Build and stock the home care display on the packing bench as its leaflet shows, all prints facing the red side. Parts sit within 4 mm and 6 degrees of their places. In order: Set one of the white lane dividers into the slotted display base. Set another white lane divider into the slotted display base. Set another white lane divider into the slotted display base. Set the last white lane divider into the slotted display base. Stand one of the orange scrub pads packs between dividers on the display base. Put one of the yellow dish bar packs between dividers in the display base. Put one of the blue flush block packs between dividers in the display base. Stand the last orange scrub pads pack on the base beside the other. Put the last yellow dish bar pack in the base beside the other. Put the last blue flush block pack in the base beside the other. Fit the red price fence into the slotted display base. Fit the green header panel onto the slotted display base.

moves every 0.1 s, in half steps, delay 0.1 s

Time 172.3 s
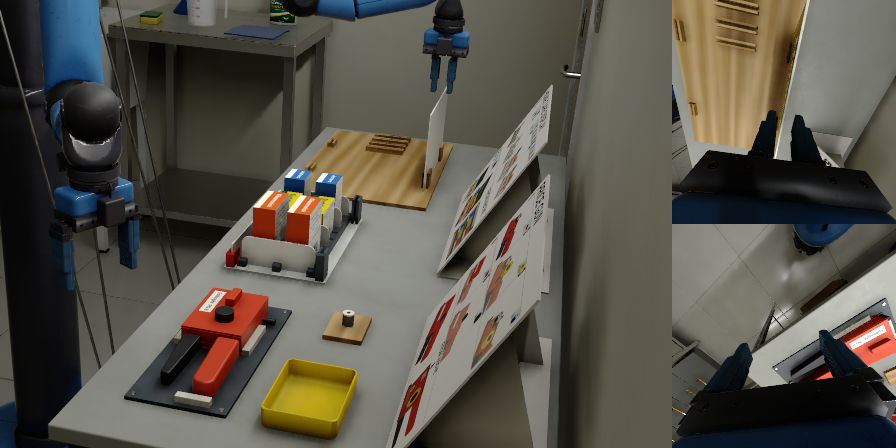C523 R425645538500600499565500576094e400607612 L565625751500600500597500476024e486575744

hold
L497510490
L496520482
L496528486
L498532495
L500528500
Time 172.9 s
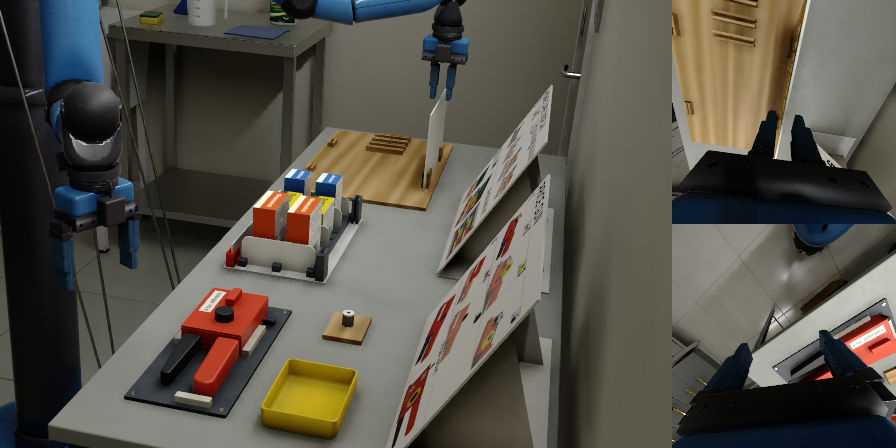C523 R425645538500600499565500576094e400607612 L565629749500600500597500476024e485576743

L499520502
L501510503
hold
hold
L498498499500500500476
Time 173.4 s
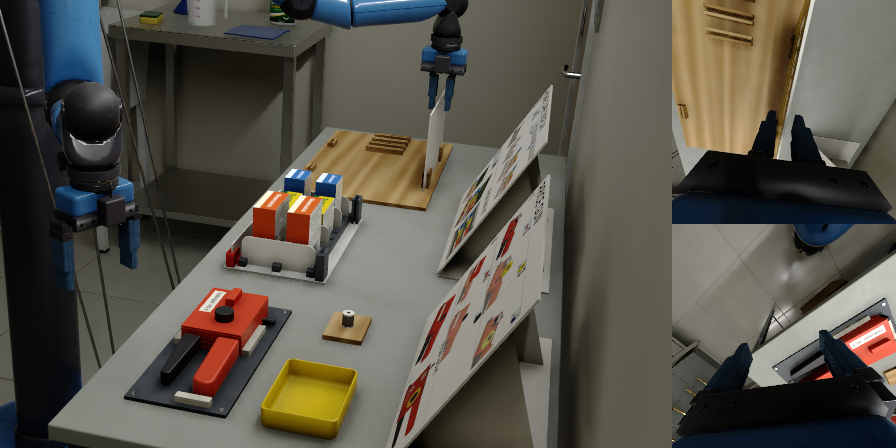C523 R425645538500600499565500576094e400607612 L565634749500600500597500476024e485577743

hold
L500500500
hold
hold
hold
hold
